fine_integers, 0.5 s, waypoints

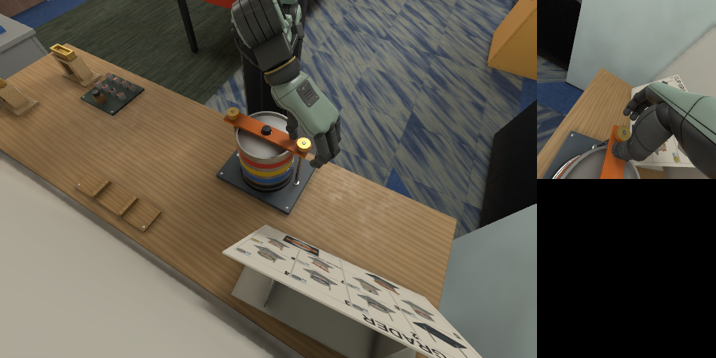R 550 -79 214, 0 0 -100, 81 59 0, 60, tips 19 16 149, 27 95 150, 5 96 150, -16 97 146. Base. Camera 868 -249 656, -48 12 -87, 23 97 0
54999,-7919,21399,14245,27968,-33,6032,1936,1602,14874,2692,9518,14974,519,9571,14976,-1599,9653,14560,0,0,0

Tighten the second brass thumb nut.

57411,-4604,21441,14230,27968,-22,5110,1900,1768,14886,2688,9458,14973,517,9559,14975,-1596,9682,14563,18,0,2
